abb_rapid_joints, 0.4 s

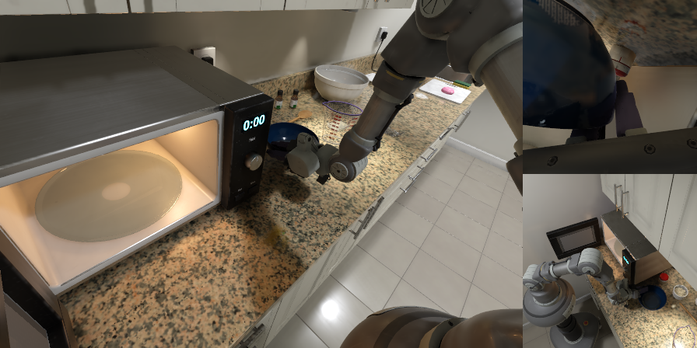R joints -10 57 1 115 -37 -61 -32, 578 230 94, 65 67 -37, -73 40 -55, 17. Torso joints 261. Camera -31 318 509, 76 -8 -64, 0 -99 13
MoveAbsJ [-10.3,57.0,1.2,114.7,-37.1,-61.1,-32.0], vmax, fine, tool0;
g_MoveTo 16.7;
Set_torso [261.0];

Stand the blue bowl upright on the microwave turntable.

MoveAbsJ [-10.7,56.4,1.0,116.3,-35.1,-62.4,-33.9], vmax, fine, tool0;
g_MoveTo 0.0;
